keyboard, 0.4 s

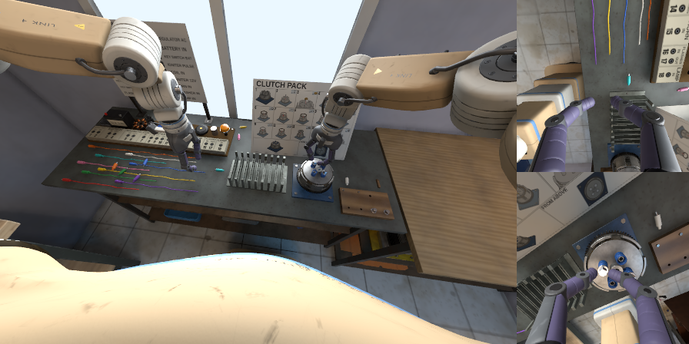R 206 498 367, 0 100 0, 77 0 -64, 15, tips 0 -16 146, 0 16 147. L -196 436 316, 0 100 0, 14 0 99, 23, tips 0 20 146, 0 -20 147. Base. Head 8 57. Camera 1427, 0 84 54, 100 0 0

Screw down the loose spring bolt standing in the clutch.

R> q49 x1
